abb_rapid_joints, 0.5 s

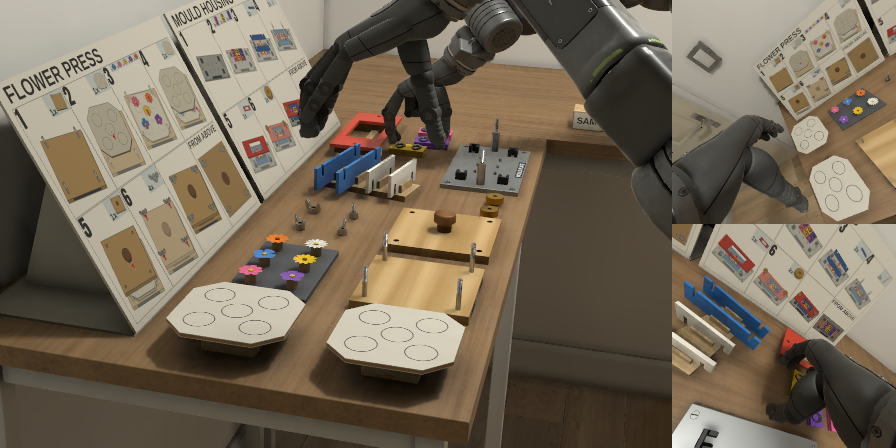R joints -49 115 50 105 68 -51 57, 557 -366 847, 0 0 -100, 99 -15 0, 62, tips 15 9 124, 23 86 126, 6 85 125, -10 40 66, -22 39 60. L joints 121 64 -75 107 83 -92 42, 499 306 1059, 0 0 -100, -100 0 0, 96, tips 15 12 123, 21 -106 124, 4 -106 125, -13 -107 122, -28 -104 102. Torso joints 175. Base. Camera 317 1259 1340, 21 -91 -37, -97 -23 3
T_ROB_R: MoveAbsJ [-48.7,114.7,49.8,105.1,68.2,-51.4,57.1], vmax, fine, tool0;
T_ROB_R: g_MoveTo 62.2;
T_ROB_R: Set_thumb [15.3,8.8,124.5];
T_ROB_R: Set_index [23.3,86.4,125.7];
T_ROB_R: Set_middle [6.0,85.5,125.4];
T_ROB_R: Set_ring [-9.7,40.1,66.3];
T_ROB_R: Set_little [-21.5,39.1,59.7];
T_ROB_L: MoveAbsJ [120.5,64.2,-75.5,107.4,83.1,-91.8,42.2], vmax, fine, tool0;
T_ROB_L: g_MoveTo 96.0;
T_ROB_L: Set_thumb [15.1,12.0,123.1];
T_ROB_L: Set_index [21.1,-105.7,124.2];
T_ROB_L: Set_middle [4.0,-106.2,125.3];
T_ROB_L: Set_ring [-12.5,-106.9,121.6];
T_ROB_L: Set_little [-28.1,-104.4,102.2];
Set_torso [175.2];
Set_base [0.0,0.0,0.0];

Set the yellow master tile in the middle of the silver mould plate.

T_ROB_R: MoveAbsJ [-49.4,122.5,49.3,101.4,64.3,-66.7,87.5], vmax, fine, tool0;
T_ROB_R: g_MoveTo 41.2;
T_ROB_R: Set_thumb [15.3,21.9,123.5];
T_ROB_R: Set_index [23.4,74.0,125.3];
T_ROB_R: Set_middle [6.0,72.9,124.4];
T_ROB_R: Set_ring [-9.8,40.1,65.4];
T_ROB_R: Set_little [-21.5,39.2,59.2];
